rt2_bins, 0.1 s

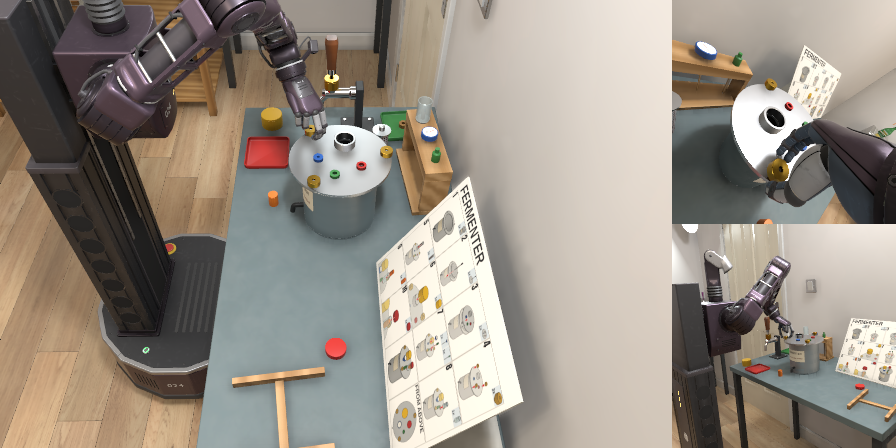R 421 -28 943, -1 0 -100, 55 -84 -1, 33, tips 12 17 104, 20 62 106, 5 61 105, -8 35 48, -18 35 44. Base. Camera 454 -961 1722, 2 65 -76, 100 -2 1

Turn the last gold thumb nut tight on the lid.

0 128 129 128 128 128 167 146 128 128 128 128 128 128 128 128 128 128 128 127 129 127 130 128 128 128
